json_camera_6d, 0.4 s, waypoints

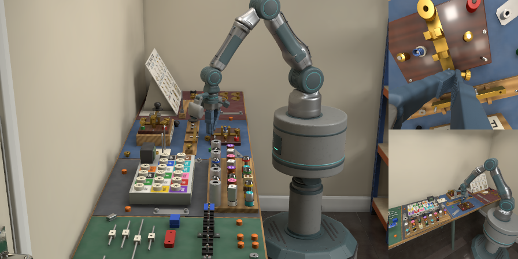R 72 7 2568, 0 95 32, -58 26 -77, 0. Base. Camera 1626, -1 -95 -32
{"arm": {"position": [0.072, 0.007, 2.568], "rotation": [0.814, 0.185, -0.551, -0.581, 0.261, -0.771], "gripper": 0.000}, "base": [0.000, 0.000, 0.000]}

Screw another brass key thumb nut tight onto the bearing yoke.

{"arm": {"position": [0.067, -0.004, 2.554], "rotation": [0.883, 0.149, -0.445, -0.469, 0.254, -0.846], "gripper": 0.014}, "base": [0.000, 0.000, 0.000]}
